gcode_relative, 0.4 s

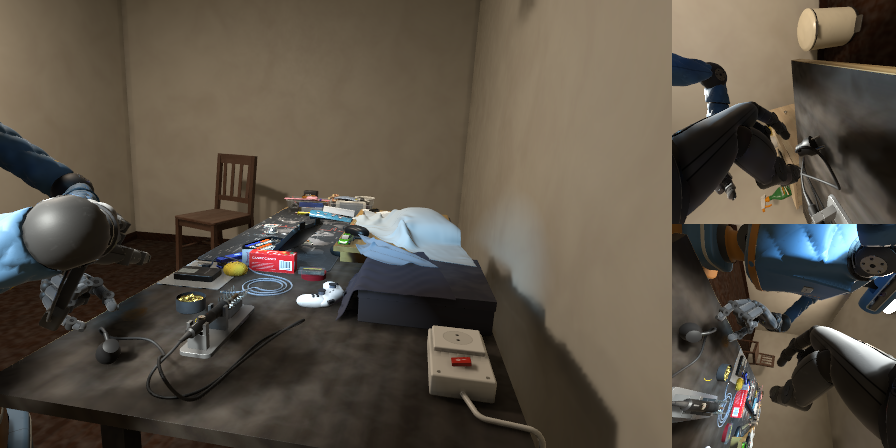R 340 -394 208, 71 53 -46, -47 84 26, 18, tips 17 22 123, 26 70 125, 6 44 75, -13 40 67. L 298 -282 77, 51 -67 -54, 82 57 6, 27, tips 17 -17 124, 26 -76 125, 6 -44 75, -13 -40 67. Camera 242 -1061 390, 56 80 -21, 82 -56 4

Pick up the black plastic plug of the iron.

T1 G91 G1 X-8.1 Y-0.1 Z-1.7 A-0.1 B-1.9 C4.0 S18.3
T2 G91 G1 X-2.6 Y-4.6 Z-6.0 A-1.0 B-5.1 C-2.3 S26.7
